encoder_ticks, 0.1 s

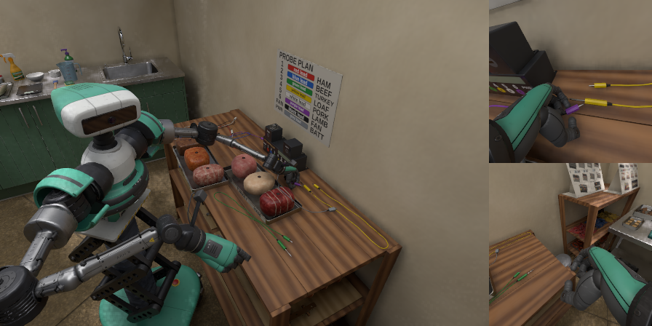R joints 107 75 -90 117 75 -54 82, 537 -214 240, 18 56 -81, 94 -35 -3, 11, tips 18 28 106, 18 66 107, 6 44 74, -10 40 66, -21 39 60. L joints 71 46 -76 65 34 -61 112, 682 407 -4, 39 -15 -91, -34 -94 0, 10, tips 18 -29 106, 18 -65 108, 7 -44 74, -10 -40 66, -21 -39 60. Torso joints 265. Base. Camera 673 -717 905, -18 80 -57, 98 21 0
3263,2903,1020,3384,2901,1433,2980,11,18,28,106,18,66,107,6,44,74,-10,40,66,-21,39,60,2858,2575,1181,2786,2440,1355,3317,10,18,-29,106,18,-65,108,7,-44,74,-10,-40,66,-21,-39,60,265,0,0,2048

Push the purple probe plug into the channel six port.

3263,2901,1020,3382,2901,1432,2980,11,18,28,106,18,66,107,6,44,74,-10,41,66,-21,39,60,2856,2572,1180,2781,2440,1358,3317,3,17,-33,107,18,-60,108,7,-44,74,-10,-40,65,-21,-39,60,264,0,0,2048
